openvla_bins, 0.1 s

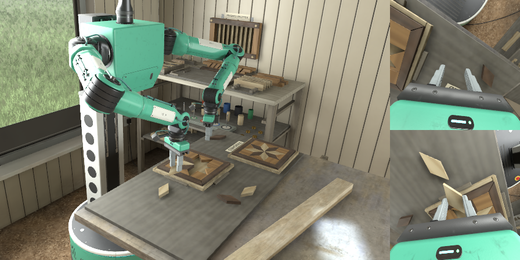R -78 146 1445, -5 92 39, -61 -34 72, 37. L 69 29 1769, -5 92 39, 23 -37 90, 50. Base. Camera 1511, 5 -92 -39

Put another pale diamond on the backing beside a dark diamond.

137 121 144 128 119 125 73 136 122 143 128 121 125 116 128 128 128
